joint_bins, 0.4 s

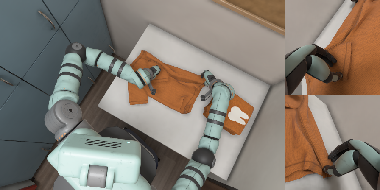R joints 57 12 -20 57 68 -72 -13, 639 -32 24, 8 7 -99, 58 81 10, 20, tips 12 23 105, 17 56 105, 4 56 106. L joints 56 55 -67 117 54 -92 111, 486 169 20, 0 1 -100, -100 -8 0, 26, tips 12 -20 104, 18 -59 105, 3 -59 105. Torso joints 232. Base. Camera 174 -37 1146, 17 16 -97, 68 -74 0

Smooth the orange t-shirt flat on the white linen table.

128 128 128 128 128 129 127 63 128 128 128 128 128 128 128 128 128 128 128 128 127 127 128 128 83 128 128 128 128 128 128 128 128 128 128 128 128 128
